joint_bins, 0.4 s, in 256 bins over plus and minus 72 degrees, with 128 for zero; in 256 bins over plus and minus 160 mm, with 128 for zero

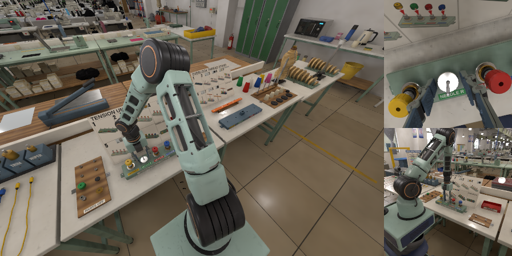R joints 13 43 29 110 -36 35 40, 487 83 56, 1 0 -100, -1 -100 0, 51. Torso joints 387. Base. Camera -13 90 725, 58 -39 -71, -56 -83 0

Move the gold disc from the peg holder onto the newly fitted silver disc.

131 123 132 129 132 133 125 94 128 128 128 128
